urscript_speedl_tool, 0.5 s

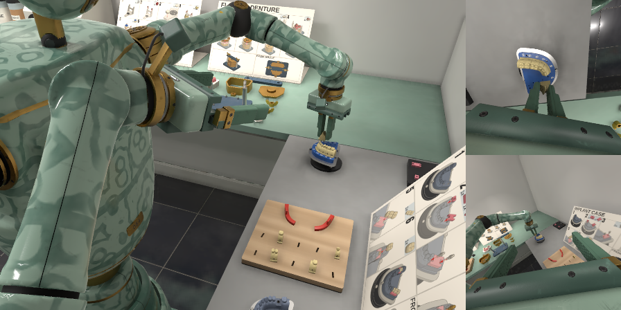R -3 246 500, 70 29 65, 66 7 -75, 110. L 268 588 940, 2 100 -2, -74 2 67, 15. Base. Camera 1533, 0 58 82, 100 0 0

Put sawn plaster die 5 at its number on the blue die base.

speedl(in_tool([0.000, 0.000, 0.000, 0.00, 0.00, 0.00]), a=5) # right
rq_move(0) # right
speedl(in_tool([0.017, -0.001, 0.014, -0.05, -0.02, 0.00]), a=5) # left
rq_move(254) # left
set_base([0.000, 0.000, 0.000])
